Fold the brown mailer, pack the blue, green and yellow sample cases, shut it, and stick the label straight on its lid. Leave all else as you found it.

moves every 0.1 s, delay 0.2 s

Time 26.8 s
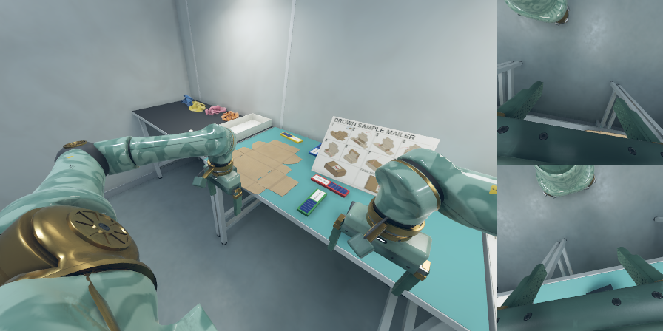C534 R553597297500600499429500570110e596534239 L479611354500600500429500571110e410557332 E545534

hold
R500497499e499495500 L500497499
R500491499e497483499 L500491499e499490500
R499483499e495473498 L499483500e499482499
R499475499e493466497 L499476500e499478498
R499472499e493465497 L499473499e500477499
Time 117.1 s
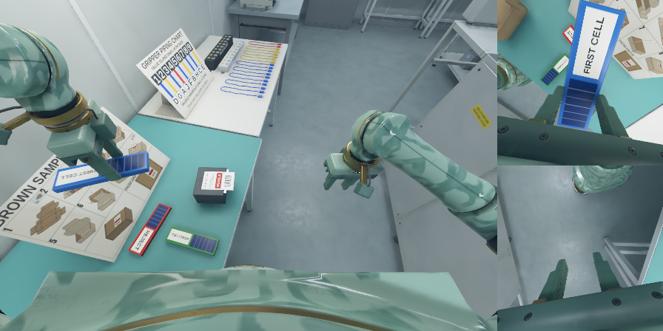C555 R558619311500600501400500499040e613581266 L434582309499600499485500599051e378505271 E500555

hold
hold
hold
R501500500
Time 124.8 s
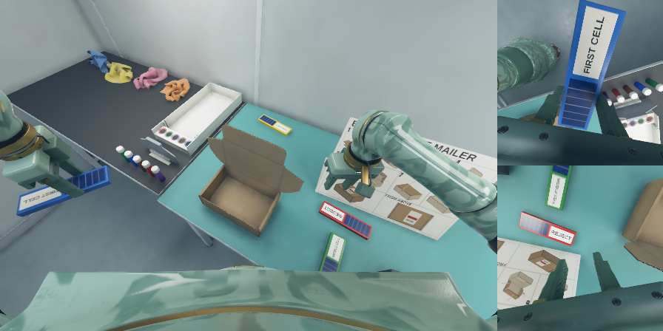C555 R559619311500600501400500499040e613581265 L398601300500600499452501588051e359535240 E500555

L516521498500504500500e504537506
L526533497500506500500e507541510
L536534500501509500500e512546517
L544530503501513500500e517546524
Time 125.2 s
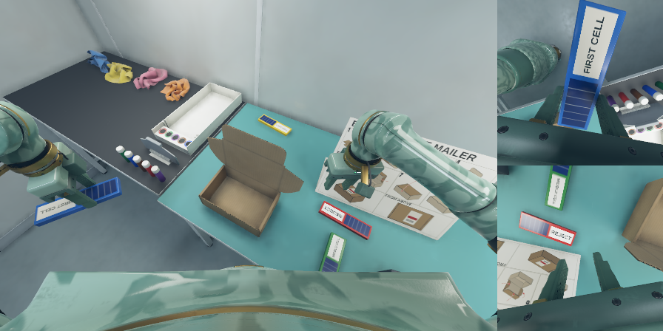C555 R559619311500600501400500499040e614581266 L405610299500600499457501590051e361552242 E500555

L549525505500515500500e521540532
L553520506500517500500e524535536
L555515506500519499500e527529539
L556510506500521499500e530522541
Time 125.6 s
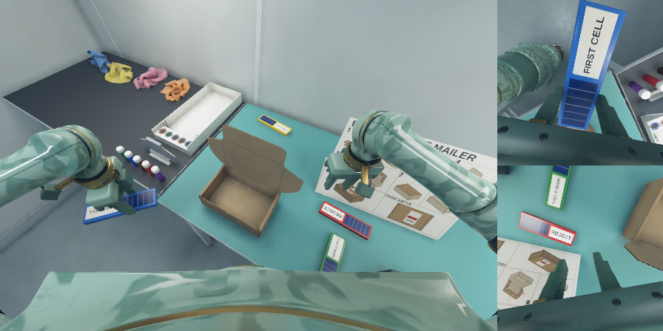C555 R559619311500600501400500499040e613581266 L425622301500600499477501597051e370570254 E500555

L555506506500522499500e532515542
L554502506501523500500e533509542
L551499504500524500500e533504540
L546497503500523499500e531499535
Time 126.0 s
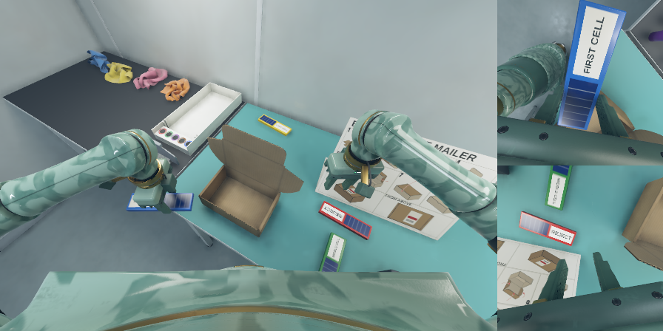C555 R559619311500600501400500499040e613581266 L452625304499600500514500599051e383578272 E500555

L539496502500521499500e527497530
L532496502500518499500e523495524
L525496501500515499500e519495519
L518496501500511500500e514495513
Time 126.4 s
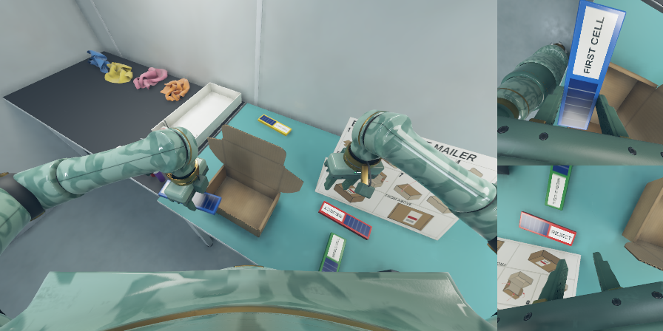C555 R559619311500600500400500499040e613581266 L466623305500600500540500592051e396576286 E500555

L511497500500507500500e509497508
L504498500500504500500e503498503
hold
hold
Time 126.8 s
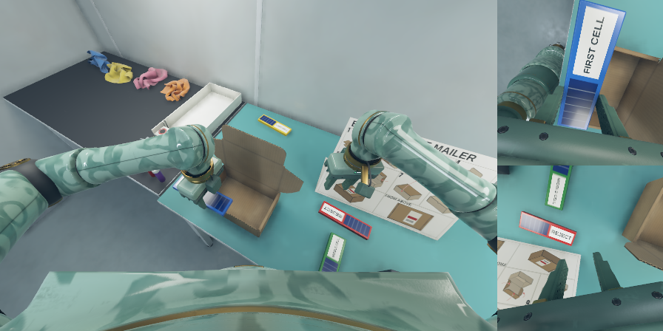C555 R559619311500600501400500499040e613581265 L471623305500600500551500586051e400575290 E500555

hold
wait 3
L499500499
L498500498
L499499499
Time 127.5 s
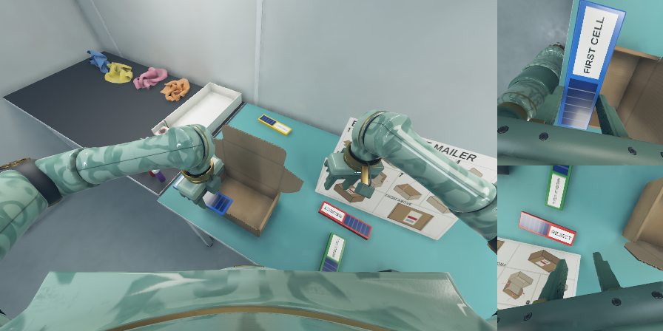C555 R559619311500600501400500499040e613581265 L471623305500600500551500586051e400575290 E500555

hold
hold
L519511507
L538523515
L548529519
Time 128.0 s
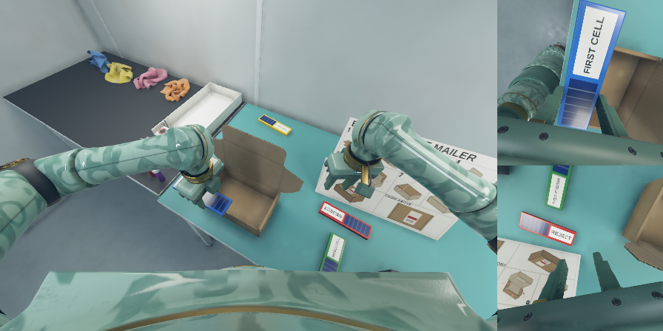C555 R559619311500600501400500499040e613581266 L471623305500600500551500586051e402576290 E500555

L547529519501500499500
L537532515
L526535510
L513538505e518522486
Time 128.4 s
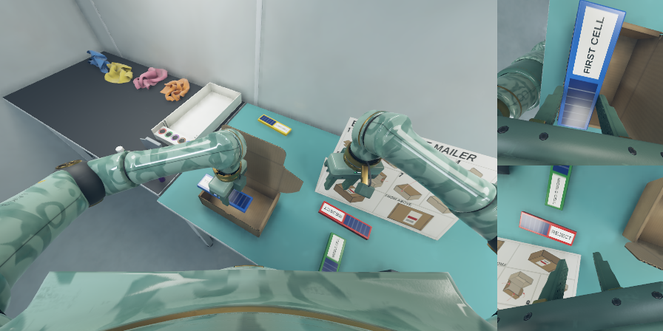C555 R559619311500600500400500499040e613581265 L491637313499600499551501586051e422584293 E500555

L505540502
L501542500
L500540500
L499534500501500499500
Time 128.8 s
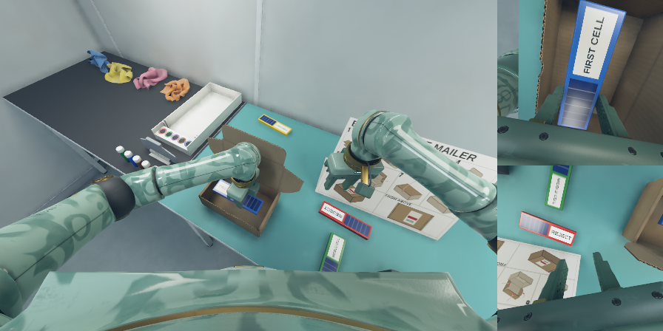C555 R559619311500600501400500499040e613581266 L495652315499600499551501586051e428592287 E500555

L499527500
L500517499
L501509499500500500521
L500505499
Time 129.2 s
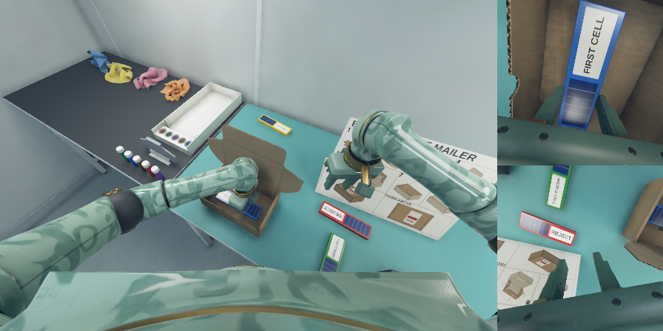C555 R559619311500600501400500499040e613581266 L495665315500600500551500586051e430596284 E500555

L500504500
hold
hold
hold
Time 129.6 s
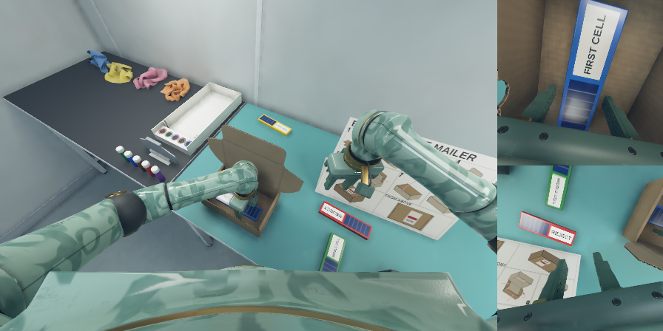C555 R559619311500600500400500499040e613581265 L495667315500600500551500586072e431596284 E500555

Re497504499
Re492512496
Re488518495
Re487518494
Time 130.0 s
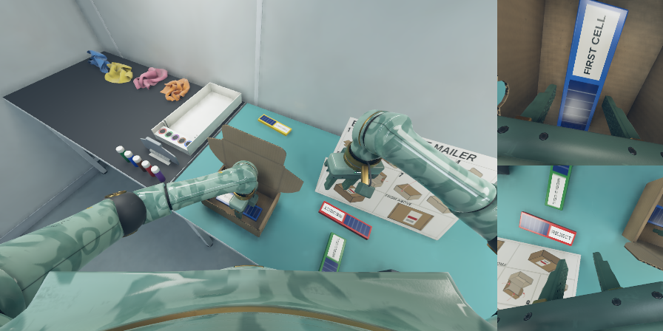C555 R559619311499600500400499499040e612583265 L495667315500600500551500586072e431596284 E500555

Re490513496
hold
hold
hold
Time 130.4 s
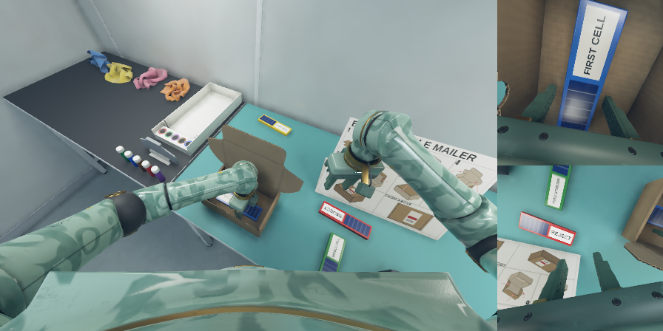C555 R559619311499600501400499499040e608589263 L495667315500600500551500586072e431596284 E500555

R504511480500508500511e512498483 L499474497
R507522460500517500522e523495466 L497449495500500500503
R509527451500520500500e522497455 L491442494
R509526452500520500511e515500452 L484449494
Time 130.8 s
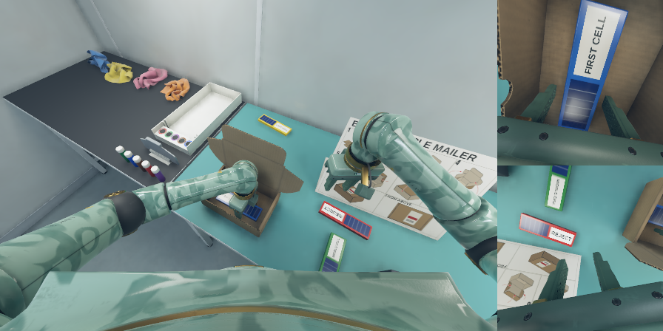C555 R560624302500600500401500511062e613588256 L495656314500600500551500586075e427593285 E500555

R508527454500519500500e511501449 L472459495
R507528457500518500507e508500450 L461469495500499500496
R505529462500515500500e503500454 L450478494
R503531468500512500500e498502460 L443485494
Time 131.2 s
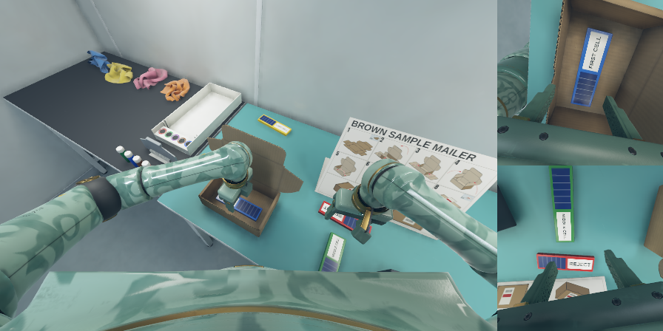C555 R563634285500600501407500536080e618588235 L486640312501600501551499586074e414586288 E500555

R500533476500508500500 L439489495
R498533483500504500500 L438490495
R499521491 L437490495
L437490495
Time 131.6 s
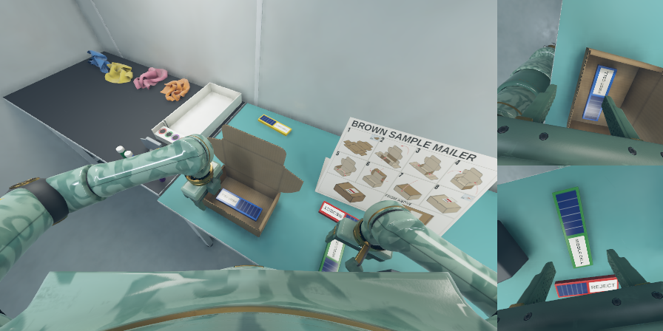C555 R564648273500600500414499550080e616590221 L463634310501600501550498586071e392580280 E500555

R500500499 L438490495
L443491495
L464494497500499501500
hold
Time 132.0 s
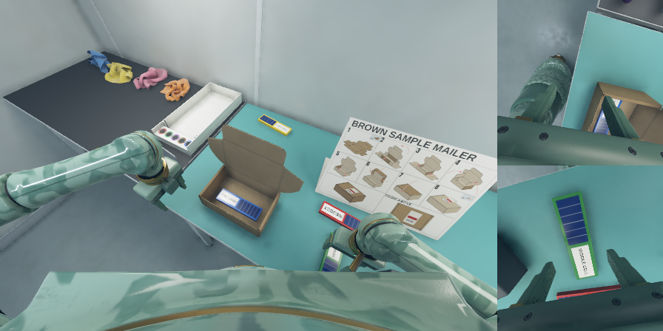C555 R564651272500600501414499551080e615590220 L436630309501600501550499586071e374569265 E500555

L499499500
hold
hold
hold
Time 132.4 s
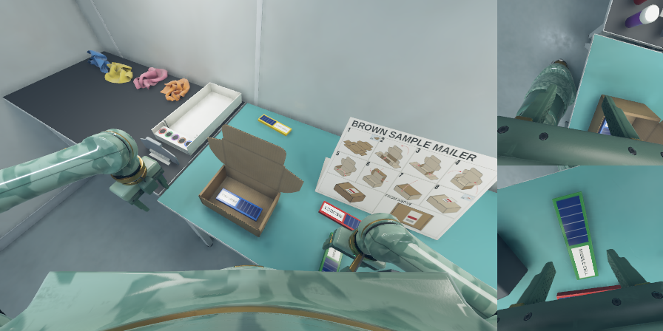C555 R564651271500600500414499551080e615590220 L430629308500600501550499587071e372567263 E500555

R499499500
hold
R499500500
L500500500
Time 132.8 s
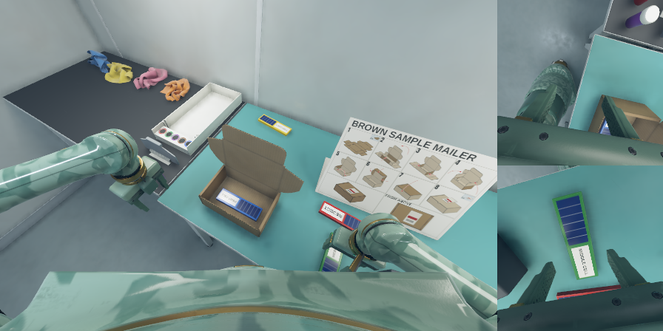C555 R564651272500600501414500551080e615590220 L430629308500600501550499587071e372567264 E500555

hold
hold
R499515497
R498531495
R498535495
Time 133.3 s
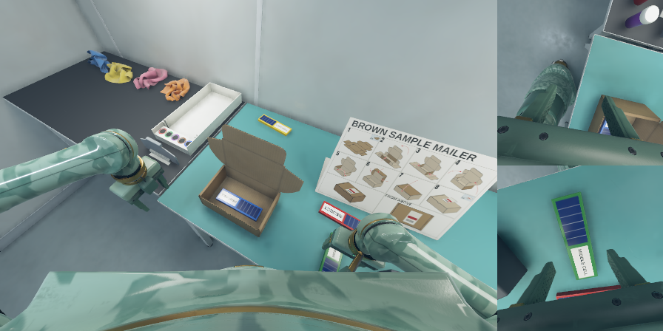C555 R563652272500600501414499551080e614591220 L430629308500600501550499587071e372567264 E500555

R499530497500500500486
R500520498
R500511499
hold
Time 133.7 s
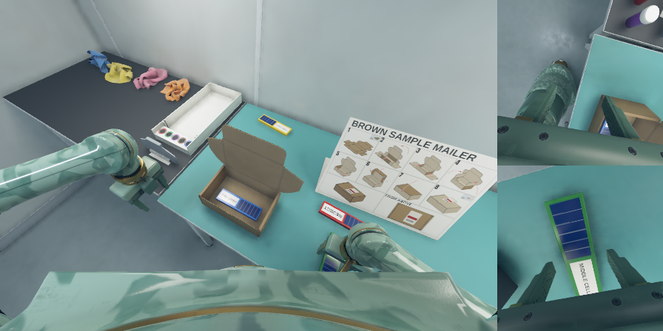C555 R563666270500600500414500551066e610594217 L430629308500600501550499587071e372567264 E500555

R500501500
hold
R500500500500500500478
hold
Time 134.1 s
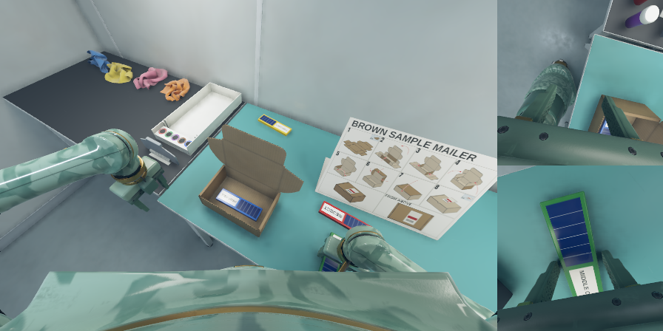C555 R563667270500600500414500551066e610594217 L430629308500600501550499587071e372567264 E500555

hold
hold
R500496500500500500491
R500491500
R500477499
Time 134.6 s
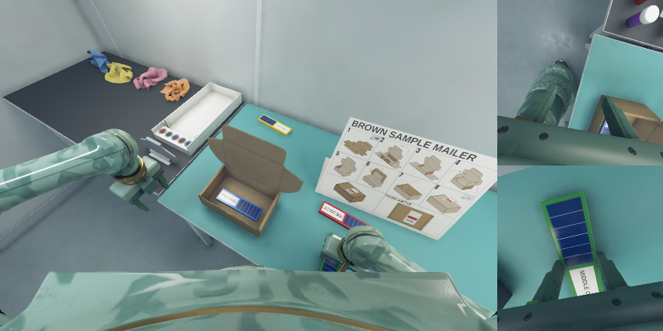C555 R563667270500600500414500551051e610594217 L430629308500600501550499587071e372567264 E500555

R500459499
R500460499
R500479500
R500495500
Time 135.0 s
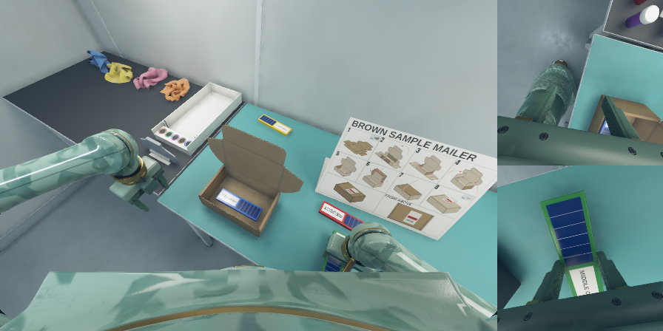C555 R563655270500600501414499551051e614591218 L430629308500600501550499587071e372567264 E500555

hold
hold
R483489505500488500500
R466480511500476500500
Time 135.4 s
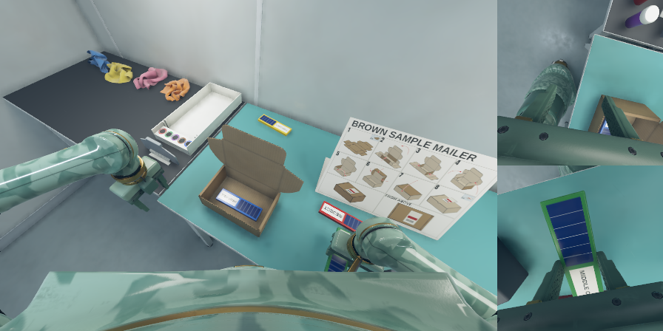C555 R563652270500600500414500551051e614591219 L430629308500600501550499587071e372567264 E500555

R458477515500470499500
R458479516499470499500
R457482518499471500500
R456484521500470500500e469514552
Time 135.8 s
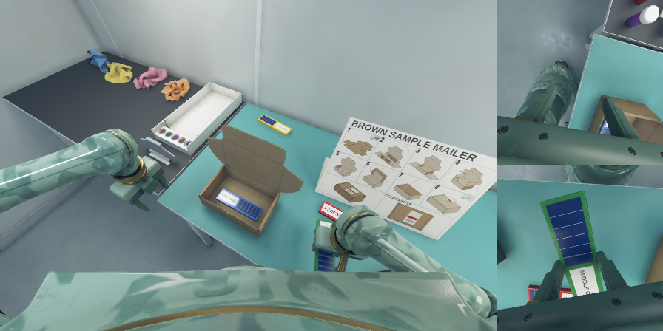C555 R547644275500600500401500513051e605600233 L430629308500600501550499587071e372567264 E500555

R454487524500470500500e473503563
R453490526500470500500e475493568
R453492528499471501500e470490562
R453494530499471501500e465489553
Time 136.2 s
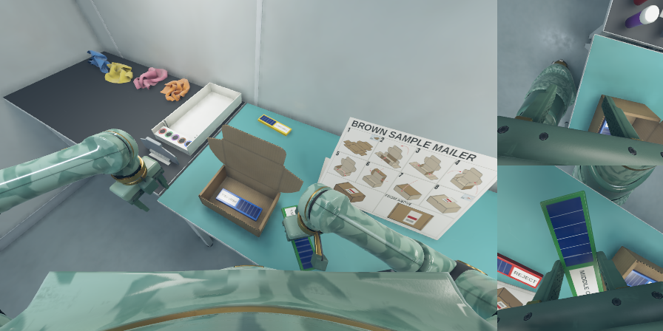C555 R528638285501600501405501469051e592603258 L430629308500600501550499587071e372567264 E500555

R453496532499473501500
R454498535500476501500
R456500538500479501500
R458503540501480501500
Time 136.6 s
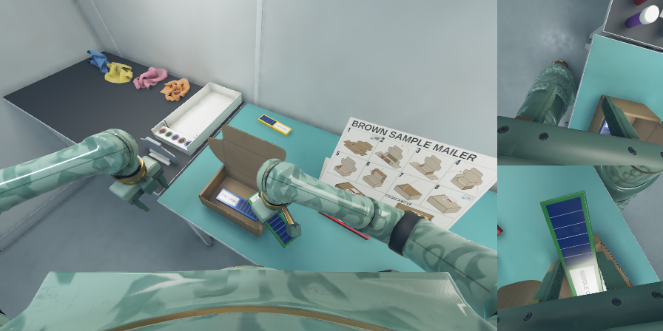C555 R509637299501600500424500434051e575599277 L430629308500600501550499587071e372567264 E500555

R462508538501483501500
R467513533501487501500
R477521524501491501500
R485530516501494501500e478505491
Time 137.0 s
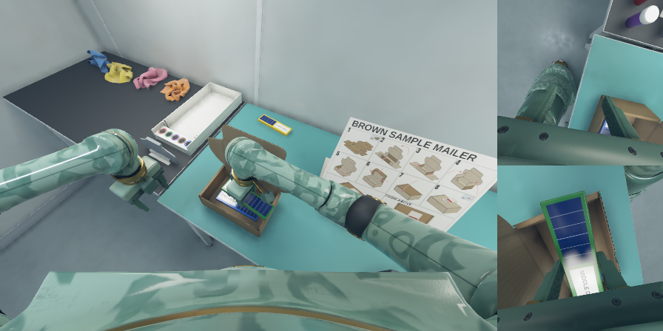C555 R492640314501600500444500417051e556597283 L430629308500600501550499587071e372567263 E500555

R494536508e487509487
R499540501
R501536499
R501529499
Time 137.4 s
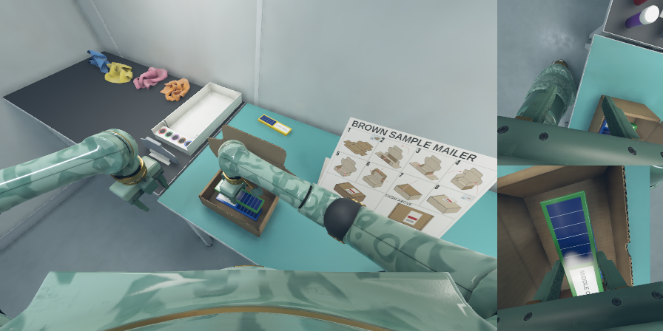C555 R488654319501600500448500414051e549598280 L430629308500600501550499587071e372567264 E500555

R501519500500500501500
R501511499500500501521
R501505499
hold
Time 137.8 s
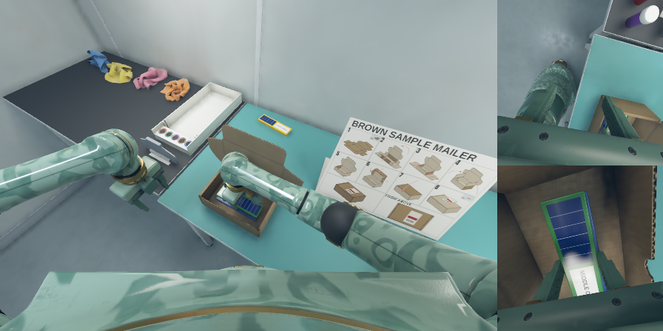C555 R488662319500600500449500414060e548599278 L430629308500600501550499587071e372567264 E500555

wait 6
R500500499
hold
hold
hold
